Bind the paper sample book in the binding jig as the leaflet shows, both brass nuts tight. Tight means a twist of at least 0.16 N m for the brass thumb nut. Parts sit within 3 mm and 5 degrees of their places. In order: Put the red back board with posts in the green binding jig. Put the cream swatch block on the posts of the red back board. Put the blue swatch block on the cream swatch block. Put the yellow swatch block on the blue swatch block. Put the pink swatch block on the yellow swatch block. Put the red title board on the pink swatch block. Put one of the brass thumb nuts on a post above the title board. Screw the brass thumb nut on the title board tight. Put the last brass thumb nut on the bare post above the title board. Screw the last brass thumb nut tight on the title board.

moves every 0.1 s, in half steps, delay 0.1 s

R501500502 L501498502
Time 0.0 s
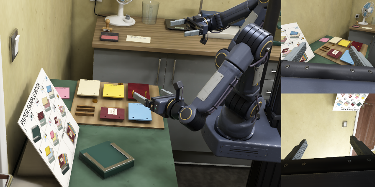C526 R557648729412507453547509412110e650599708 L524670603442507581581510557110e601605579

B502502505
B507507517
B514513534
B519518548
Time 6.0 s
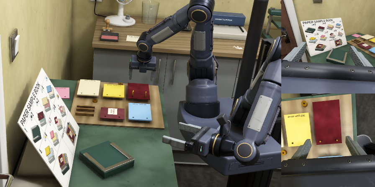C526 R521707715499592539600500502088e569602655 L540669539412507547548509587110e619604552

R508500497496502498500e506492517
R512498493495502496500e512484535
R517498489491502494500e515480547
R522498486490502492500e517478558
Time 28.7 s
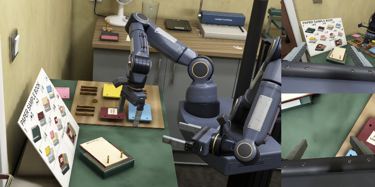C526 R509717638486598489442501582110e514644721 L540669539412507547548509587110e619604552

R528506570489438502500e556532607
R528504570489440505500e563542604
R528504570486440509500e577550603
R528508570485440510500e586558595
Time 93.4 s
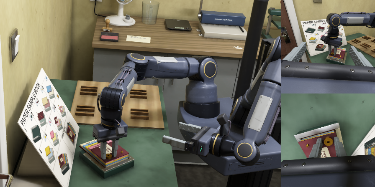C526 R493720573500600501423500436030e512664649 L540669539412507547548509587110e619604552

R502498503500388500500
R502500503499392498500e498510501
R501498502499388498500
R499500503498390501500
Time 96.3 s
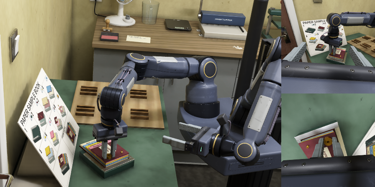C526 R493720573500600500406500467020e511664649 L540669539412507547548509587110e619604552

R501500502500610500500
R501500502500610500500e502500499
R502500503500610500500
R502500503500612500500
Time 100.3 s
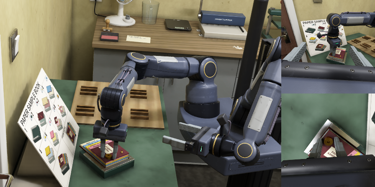C526 R493721573500600500400500503030e512664649 L540669539412507547548509587110e619604552

R501498502500388500500e501506497
R501498502500390500500
R500500504500392500500e498512497
R501498502500390500500
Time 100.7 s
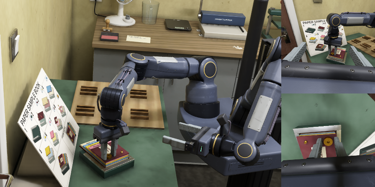C526 R493720573500600501431500428030e511664649 L540669539412507547548509587110e619604552

R501500502499390498500
R501498502499390498500
R502498503498392501500e497506499
R502498503498392501500
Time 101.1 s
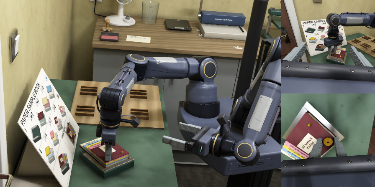C526 R493721573500600500508500400030e511665649 L540669539412507547548509587110e619604552

R502500503500392500500
R501498502500398500500e502504499
R501496502500436500500
R499498503500476500500
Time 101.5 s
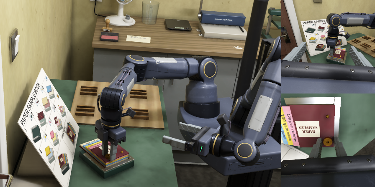C526 R493721573500600501576500435030e511666649 L540669539412507547548509587110e619604552

hold
R502498503498500501480
hold
hold
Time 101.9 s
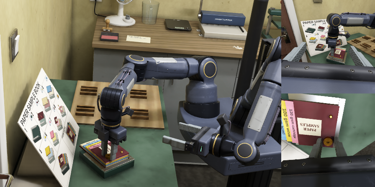C526 R493721573500600500577500436030e511666649 L540669539412507547548509587110e619604552

hold
hold
hold
R501498502500508500500
R501498502500548500500
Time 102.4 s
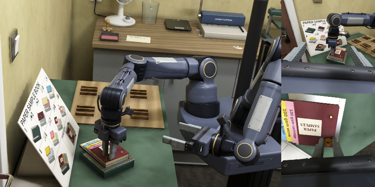C526 R493720573500600500577500436020e511666650 L540669539412507547548509587110e619604552

R501500502500588500500e501506494
R501498502500606500500
R501498502500608500500
R501498502500610500500e502498496
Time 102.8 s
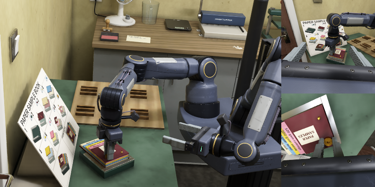C526 R493720573500600500522500402020e511665649 L540669539412507547548509587110e619604552

R502498503500610500500
R502500503500608500500
R502500503500608500500e501500497
R502498503500612500500
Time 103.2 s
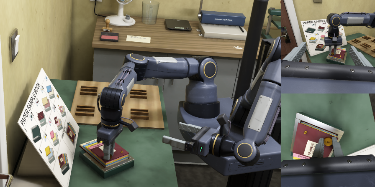C526 R493721573500600500452500412020e511665649 L540669539412507547548509587110e619604552

R502498503500610500500
R501498502500610500500e502500496
R501498502500610500500
R500500504500612500500
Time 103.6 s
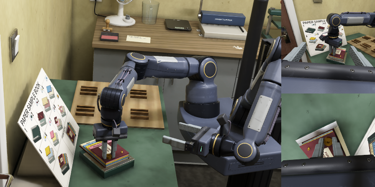C526 R493721573500600500403500477020e511664649 L540669539412507547548509587110e619604552

R502500503500608500500e501498497
R502498503500610500500
R502498503500610500500
R502498503502610499500e503500493
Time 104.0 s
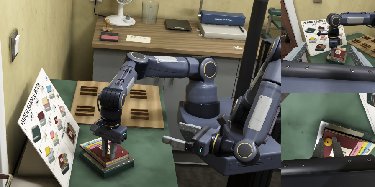C526 R493721573500600500418500557020e512663649 L540669539412507547548509587110e619604552

R502498503502610499500
R501498502500612500500
R501498502500610500500e502496499
R501498502501610502500
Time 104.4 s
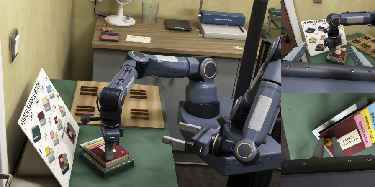C526 R493721573501600500487500599020e512662649 L540669539412507547548509587110e619604552

R501498502501610502500e503498501
R501498502500612500500
R501498502500608500500
R501498502500610500500e503494501
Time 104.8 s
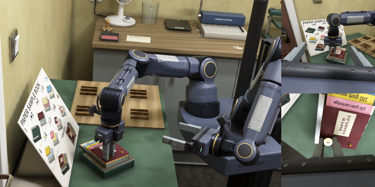C526 R493721573501600500565499576020e512661649 L540669539412507547548509587110e619604552

R501498502500602500500
R501498502500562500500
R501498502500520500500
hold
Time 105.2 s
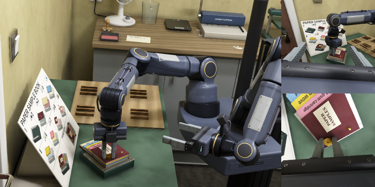C526 R493721573501600500598499518020e513659649 L540669539412507547548509587110e619604552

hold
R502498503500500500514
R502498503500500500510
hold
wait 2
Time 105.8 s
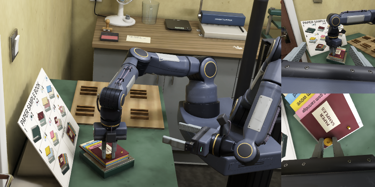C526 R493721573501600500599499516028e513659649 L540669539412507547548509587110e619604552

hold
R501500502500492500500
R501500502500454500500
R502498503498412501500e496510500
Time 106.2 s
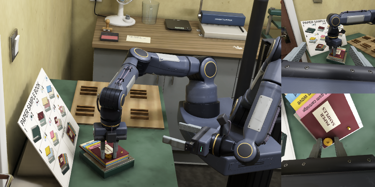C526 R493721573501600500597499523030e513659649 L540669539412507547548509587110e619604552

R502498503498392501500
R499498503500390500500
R501498502500392500500e500512496
R501498502500392500500
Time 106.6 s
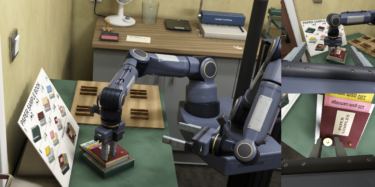C526 R493721573500600500552500586030e512660649 L540669539412507547548509587110e619604552

R500498504500390500500
R502498503500390500500e499508498
R501498502500390500500
R501500502499388498500
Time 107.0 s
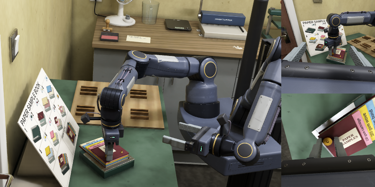C526 R493721573500600501472500596030e512662649 L540669539412507547548509587110e619604552

R501498502500390500500e499512498
R502498503500390500500
R502498503500390500500
R499498503500388500500
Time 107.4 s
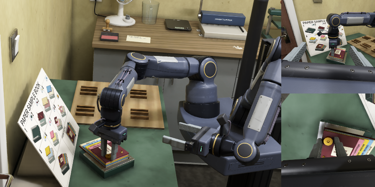C526 R493721573500600501410500544030e512664649 L540669539412507547548509587110e619604552

R501498502500388500500e501508497
R501498502500390500500
R502500503500392500500
R502498503499392498500e498508501
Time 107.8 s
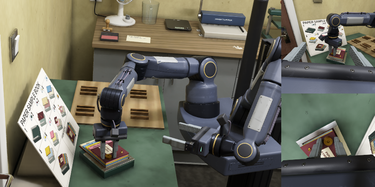C526 R493721573500600501408500462030e512664649 L540669539412507547548509587110e619604552

R501498502499392498500
R499500503498390501500
R501498502498390501500e498510501
R501498502500390500500
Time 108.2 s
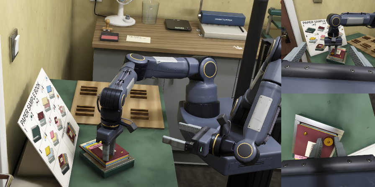C526 R493721573500600500465500406030e511665649 L540669539412507547548509587110e619604552

R502500503500388500500
R502496503500390500500
R501496502500392500500e501510497
R501498502499396498500
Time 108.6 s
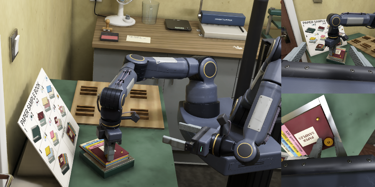C526 R493721573500600501546501411030e511665649 L540669539412507547548509587110e619604552

R499500503499436498500
R501498502498478501500
hold
R502498503500500500480
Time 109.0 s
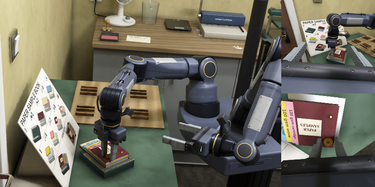C526 R493721573500600500577500436030e511667649 L540669539412507547548509587110e619604552

hold
hold
hold
hold
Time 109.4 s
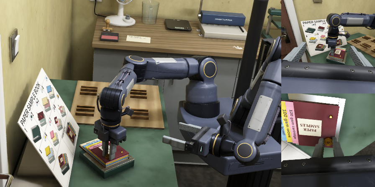C526 R493721573500600500577500436020e511667649 L540669539412507547548509587110e619604552

hold
R501498502500508500500
R501498502500546500500
R501498502500584500500
R501498502500602500500e502498499
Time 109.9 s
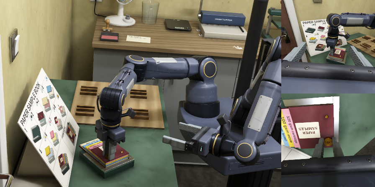C526 R493721573500600500560500420020e511666649 L540669539412507547548509587110e619604552

R501498502501606502500
R499498503501608502500e502502499
R500498504500606500500
R500498504500606500500
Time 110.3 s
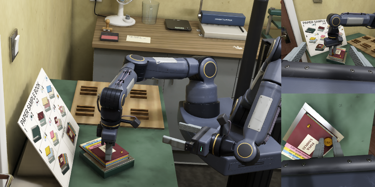C526 R493721573500600500474500403020e511666649 L540669539412507547548509587110e619604552

R502498503500608500500e501500497
R502498503500608500500
R501498502500606500500
R501498502500606500500e502498496
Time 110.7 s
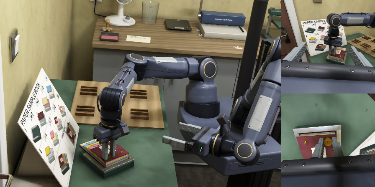C526 R493721573500600500418500443020e511665650 L540669539412507547548509587110e619604552

R502498503500608500500
R502498503500608500500
R502498503502606499500e504496495
R502498503502608499500
